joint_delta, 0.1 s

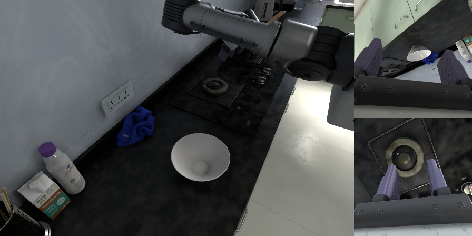R joints -37 103 -128 129 -61 -81 68, -243 -558 190, -12 -46 -88, -97 25 0, 46. L joints 72 22 -62 110 88 -88 121, 450 -16 266, -6 -45 -89, 63 -71 32, 94. Torso joints 327. Base. Camera 605 -261 630, -59 -42 -69, -53 84 -5

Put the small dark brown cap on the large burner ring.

done
